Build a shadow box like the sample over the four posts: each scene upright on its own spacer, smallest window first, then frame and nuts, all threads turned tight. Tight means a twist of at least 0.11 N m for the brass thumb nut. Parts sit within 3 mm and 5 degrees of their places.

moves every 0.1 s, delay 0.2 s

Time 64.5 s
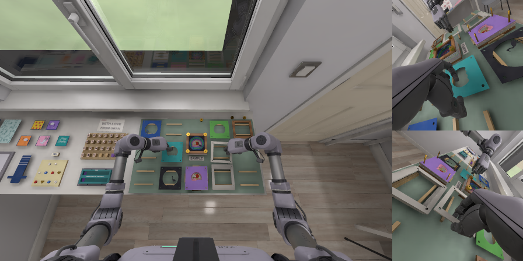C568 R551687290500600500400500505009t515534624i521558625m505558625r488542556l472540550e588646215 L452694296500600500402500481022t515480608i523428610m505457574r489460566l473462560e415647218 E500569

R488489451499498501500
R474493461499498501500
R462498472499498501500
R453502480499498501500
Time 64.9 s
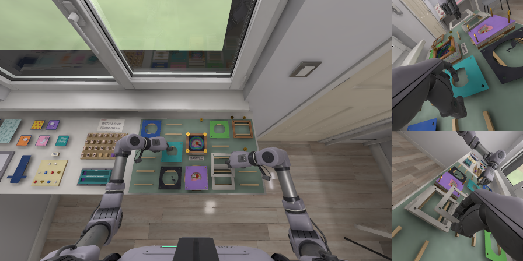C568 R549680270500600500400500502009t515534624i521558625m505558625r488542556l472540550e596642198 L452694296501600500402501481022t515480608i523428610m505457574r489460566l473462560e415647218 E500569

R453503485500498501500
R457502488500498501500
R464502491
R475501494
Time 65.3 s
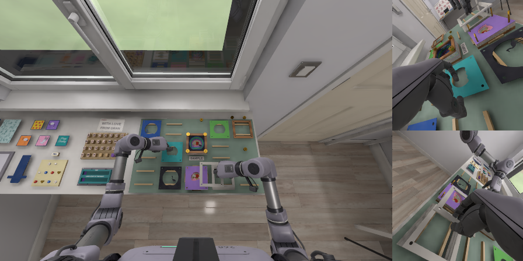C568 R532681260499600500400499500009t515534624i521558625m505558625r488542556l472540550e577648190 L452694296500600500402500481022t515480608i523428610m505457574r489460566l473462560e415647218 E500569

R484501496
hold
R498500499
hold
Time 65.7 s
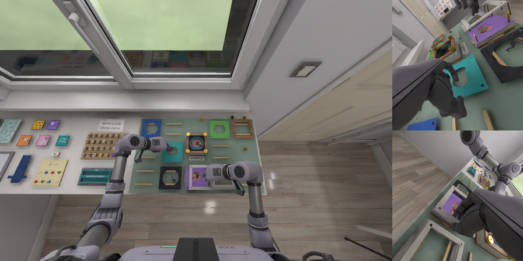C568 R520681257499600500400499499009t515534624i521558625m505558625r488542556l472540550e560650186 L452694296500600500402500481022t515480608i523428610m505457574r489460566l473462560e416647218 E500569

hold
R496503500 L500506500
R492505500500500501500 L500512500500501501500
R489506500 L500514500
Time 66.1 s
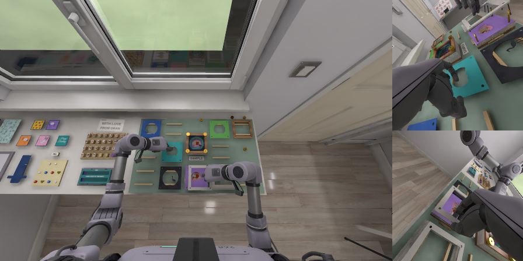C568 R519681257499600500400499498009t515534624i521558625m505558625r488542556l472540550e559650186 L452694296500600500402500481022t515480608i523428610m505457574r489460566l473462560e415647218 E500569

R490505500 L500512501
R492504500 L500507501
R495503500
R498503500
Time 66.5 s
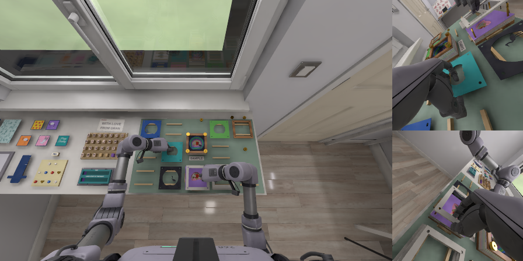C568 R515684257498600500400498499009t515534624i521558625m505558625r488542556l472540550e553650185 L452699296500600500402500481022t515480608i523428610m505457574r489460566l473462560e417648218 E500569

R500504500
R501505500
R500505500
R500503500
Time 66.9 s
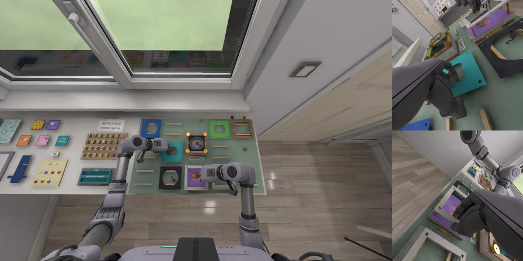C568 R514685257498600500400498498009t515534624i521558625m505558625r488542556l472540550e551649184 L452699296500600500402500481022t515480608i523428610m505457574r489460566l473462560e417648218 E500569

hold
R500500500
hold
R500501500
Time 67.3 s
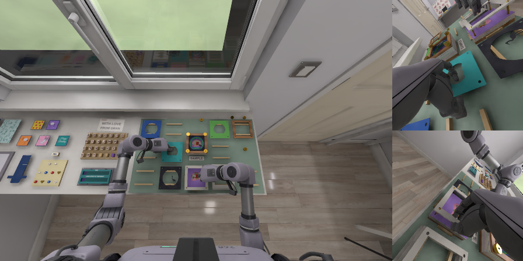C568 R514686257498600500400498499009t515534624i521558625m505558625r488542556l472540550e552649184 L452699296500600500402500481022t515480608i523428610m505457574r489460566l473462560e417648218 E500569

R500504500
R500508500
R500510500
R500510500t503516495i499491497m500493497
R500507500
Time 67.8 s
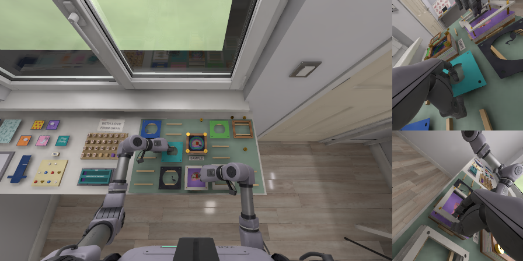C568 R514688257498600500400498498009t515534624i521558625m505558625r488542556l472540550e552649184 L452699296500600500402500481022t515480608i523428610m505457574r489460566l473462560e417648218 E500569

R500505500
hold
hold
hold
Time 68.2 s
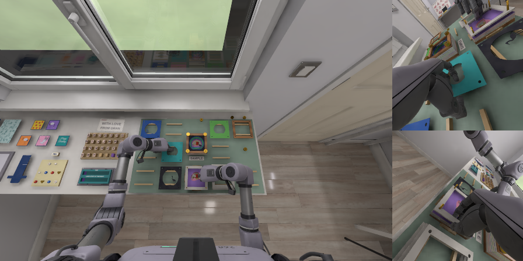C568 R514691257498600500400498498009t515534625i521558626m505558625r488542556l472540550e552649184 L452699296500600500402500481022t515480608i523428610m505457574r489460566l473462560e417648218 E500569

Rt501508498i500496499m500497499 Lt500496500i500504499
R500499500t499500500i500499500m500499500 Lt500495500i499505499
Rt500499500i500501500m500501500 Li499505500
R500499500 Li499504500
R500499500t501500500i500501500m500501500 Lt500499500i499504500
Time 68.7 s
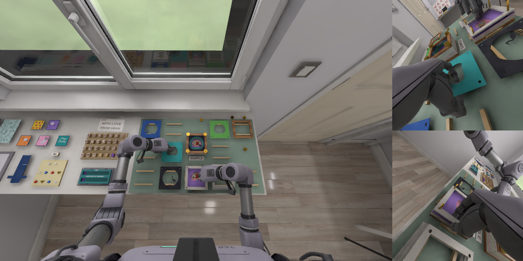C568 R514691257498600500400498498010t515533625i521559626m505558626r488542556l472540550e552649184 L452699296500600500402500481018t515477608i523431609m505457574r489460566l473462560e417648218 E500569

R500497500t500499500i500501500m500501500 Lt500498500i500505500
R500493500t500495500i500505500m500505500 Lt500497500i500505500
R502487500t500493499i501507499m500507499r500498505l500499504 Lt500501500i500501500
R511479501t500496499r500499505l501498506 Lt501498499i500502498m500500499r500500499l500500499
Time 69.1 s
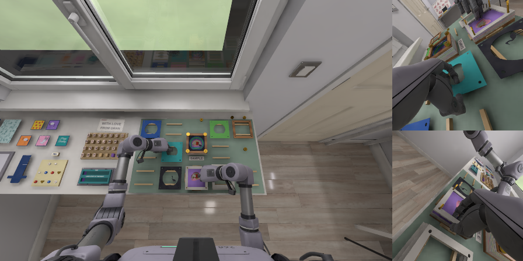C568 R514691257498600500400498498013t516532625i522560626m505560626r488542556l472540550e552649184 L452699296500600500402500481013t515474608i522436609m505457574r489460566l473462560e417648218 E500569

R523475502i500503500r500500506l501498506 Lt501497499i500503498m500500497r500500497l500500497
R538483503r500499506l500499504 Lt501495499i500504499
R549496504499501499500l500500503 Lt500496499m500500497r500500497l500500497
R554505504r500499503l500500502 L501501499m500500497r500500497l500500498
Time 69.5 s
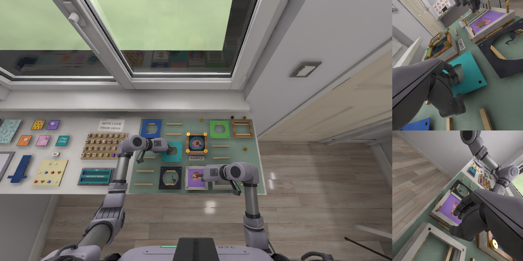C568 R519683257498600500400498498025t515526624i522567625m505567625r488541561l473538556e559650186 L452699296500600500402500481012t516474608i522438609m505457573r489460565l473462558e417648218 E500569

R551508504500501499500 Lm500500497l500500498
R545512503501502499500 Lm500500497r500499497l500499498
R535515503
R523513502
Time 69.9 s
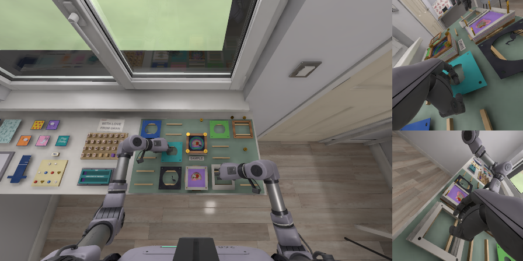C568 R540683259499600499400499500025t515526624i522567626m505567625r489540566l473538559e588644189 L452699296500600500402500481011t515474608i522438609m505456569r489460561l473462555e417648218 E500569

R514509501500500499500
R507504500 Lm500499499r500499499l500499499
hold
hold
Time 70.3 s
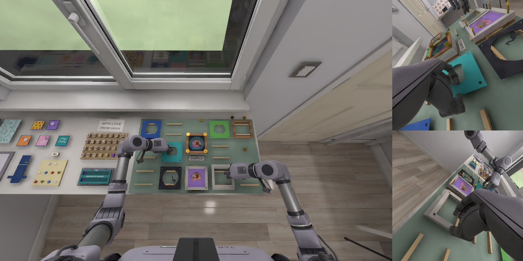C568 R551688260499600500400499501025t515526624i522567626m505567625r489540566l473538559e599638188 L453699296500600500402500481011t515474608i522438609m505456567r488459559l473461554e417648218 E500569

hold
L500495500
L500487498
L500476491
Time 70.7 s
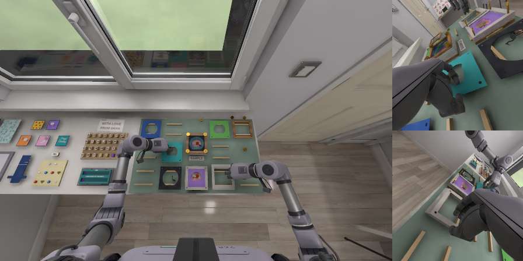C568 R552688260500600500400500501025t515526624i522567625m505567625r489540566l473538559e599638188 L453699296500600500402500481012t515473608i522438609m505455566r488458558l472460553e417648218 E500569

L500469481
L499473466499500499500
L501480454498500499500
L506487449
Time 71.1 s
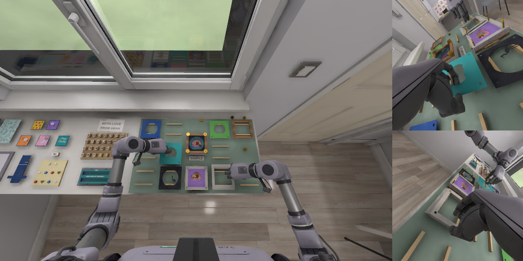C568 R552688260500600500400500501025t515526624i522567626m505567625r489540566l473538559e599638188 L453689291500600500402500481011t515473608i522438610m505455566r488458558l472460553e414647214 E500569

L513490452498500499500
R500500500 L526494461498500499500
L538498471498500499500
L546501480498500499500
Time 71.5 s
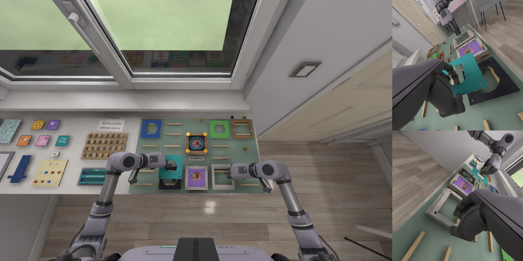C568 R552688260500600500400500501025t515526624i522567626m505567625r489540566l473538559e599638188 L456683270500600498402500481011t515473608i522438610m505455566r488458558l472460553e406643198 E500569

L547502484498501499500
L543502487498501499500
L536502490
L525502493
